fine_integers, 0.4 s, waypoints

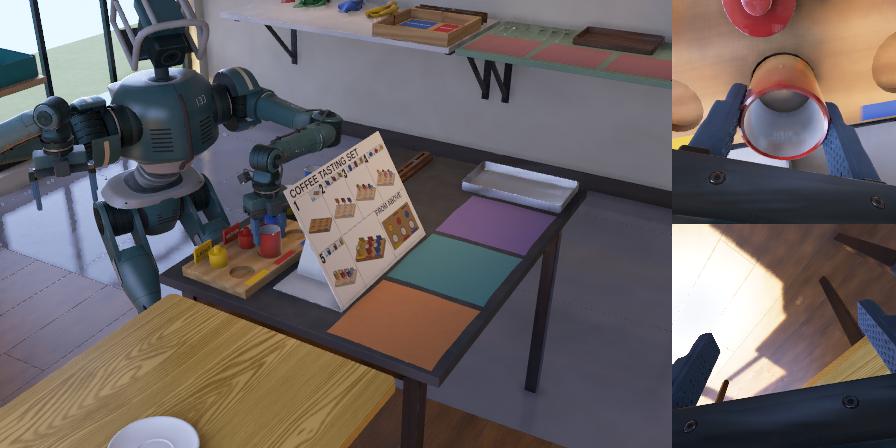R 284 -374 213, -1 -1 -100, 25 97 -1, 110. L 481 37 70, -1 1 -100, 7 100 1, 58. Base. Camera 1945 -839 1007, -71 52 -47, 59 80 0
28408,-37431,21331,-4024,-31095,116,11000,48150,3727,7043,-1030,-31321,-158,5757,0,0,0

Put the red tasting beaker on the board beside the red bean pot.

28403,-37430,21337,-4023,-31097,117,11000,48165,3747,5914,-1014,-31349,-149,5234,13,-8,0
